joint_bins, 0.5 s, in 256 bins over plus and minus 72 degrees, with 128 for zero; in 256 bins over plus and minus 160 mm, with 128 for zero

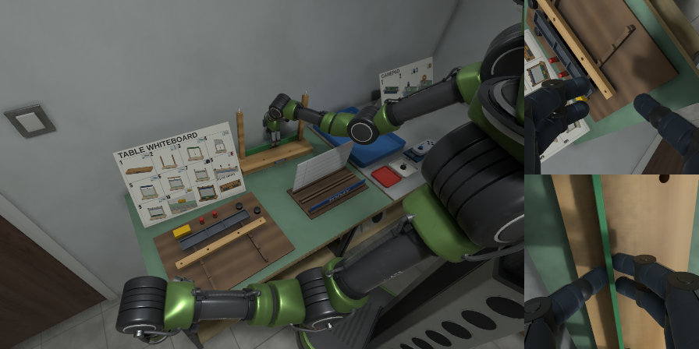R joints 0 35 52 -19 -56 -144, 715 -239 68, -7 6 -100, -87 48 9, 3, tips 0 -11 145, 12 9 146, -12 9 146. L joints 45 18 95 0 -107 -114, 473 496 179, 29 -54 -79, -21 77 -61, 37, tips 0 28 145, 12 -27 146, -12 -27 146. Torso joints 679. Base. Camera 183 557 874, 40 -55 -73, -80 -60 1

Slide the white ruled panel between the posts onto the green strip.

128 128 128 128 128 128 40 128 121 128 128 135 128 128 135 128 128 128 128 128 128 128 76 128 128 128 128 128 128 128 128 128 128 128 128 128
